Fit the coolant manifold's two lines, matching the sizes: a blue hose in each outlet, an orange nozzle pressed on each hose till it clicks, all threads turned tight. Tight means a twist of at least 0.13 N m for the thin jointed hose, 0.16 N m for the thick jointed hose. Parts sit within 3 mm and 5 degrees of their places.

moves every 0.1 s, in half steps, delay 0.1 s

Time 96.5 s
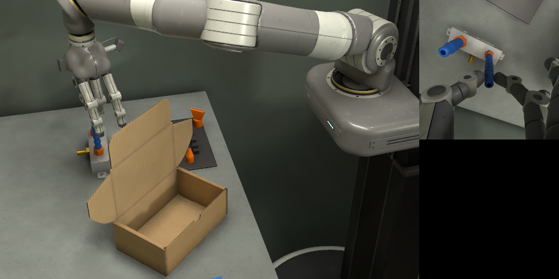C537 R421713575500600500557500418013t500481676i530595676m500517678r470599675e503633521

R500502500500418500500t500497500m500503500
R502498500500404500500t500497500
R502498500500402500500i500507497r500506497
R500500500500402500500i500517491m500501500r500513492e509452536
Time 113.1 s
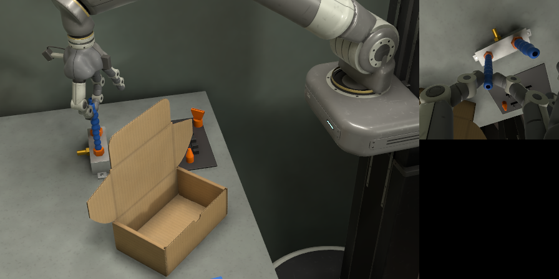C537 R421715575500600500530500595010t500481675i530608669m500514676r470608669e507611541

R504500498500566500500i500492504r500492504
R504500498498568500500i500493503
R502498500498544500500
R500498500500516500500i500496502r500496502
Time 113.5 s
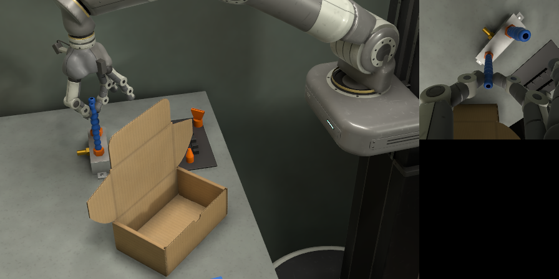C537 R421715575500600500568500573010t500481675i530598675m500514676r470598675e507614536

R502500500
hold
R502500500500506500500
R502500500500526498500
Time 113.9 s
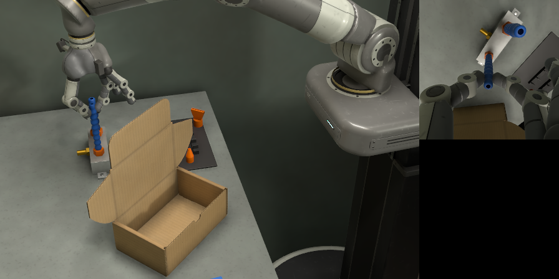C537 R421715575500600500573500569010t500481675i530595676m500514676r470595676e507615536

R502500498500546498500
R502500498500536500500
hold
hold
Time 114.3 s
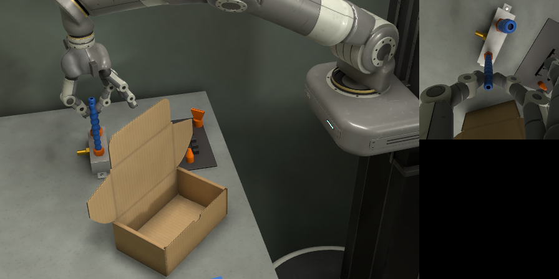C537 R421715576500600500586500551010t500481675i530594676m500514676r470595677e506617534

R504500496498504500500t500520491m500471485
Rt500508497m500488495
Rt500499500m500501500
R502500496500500500500t500498500m500502500
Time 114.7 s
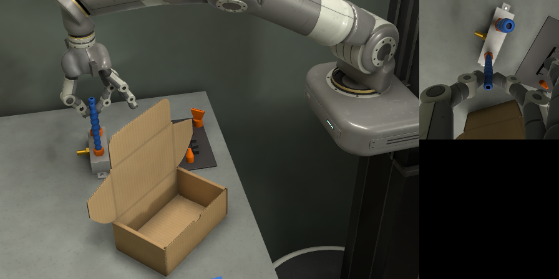C537 R421715576500600500587500549010t500481675i530594676m500514676r470595677e506617534

Rt500497500m500503500
Rt500497500m500503500
hold
Ri500506497m500503500r500506497
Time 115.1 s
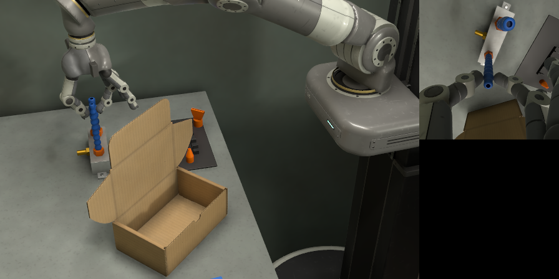C537 R421715575500600500587500550018t500477675i530594676m500518677r470595677e506617533

R500496500t500499500i500516491m500503501r500517491
R500486500t500498500i500520489m500504501r500517491
R500470502i500520488r500516490
R504448502i500514490r500512491
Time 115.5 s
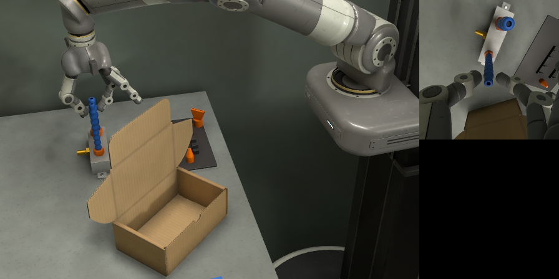C537 R421712575500600500587500550023t500475675i530611667m500522677r470610668e506616534

R510436506500498500500i500510491r500513489
R535458525500490500500t500505499i500505496m500492498r500507494
R561494544500482498500t500502501i500506495m500498501r500506495
R575522550500480498500t500507498i500503497m500489497r500499500
